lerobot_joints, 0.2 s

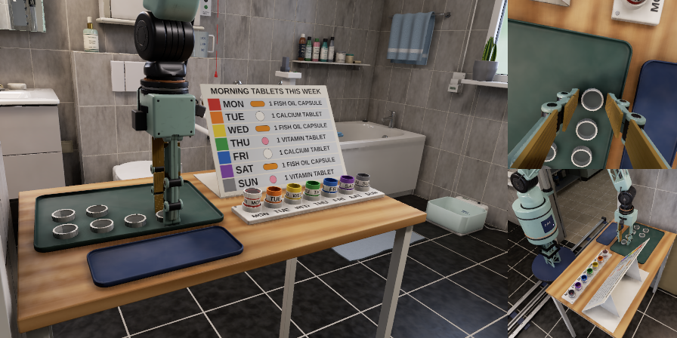R joints -10 48 108 0 24 -80, 763 128 31, 0 0 -100, -100 0 0, 54. Torso joints 151. Camera 52 356 356, 81 -50 -30, -51 -86 6
{"j1.pos": -9.9, "j2.pos": 47.9, "j3.pos": 108.2, "j4.pos": -0.1, "j5.pos": 23.9, "j6.pos": -79.9, "grip.pos": 31, "t1.pos": 150.6}

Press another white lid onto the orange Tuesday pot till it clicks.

{"j1.pos": -9.9, "j2.pos": 47.9, "j3.pos": 108.3, "j4.pos": -0.1, "j5.pos": 23.6, "j6.pos": -79.9, "grip.pos": 31, "t1.pos": 150.6}
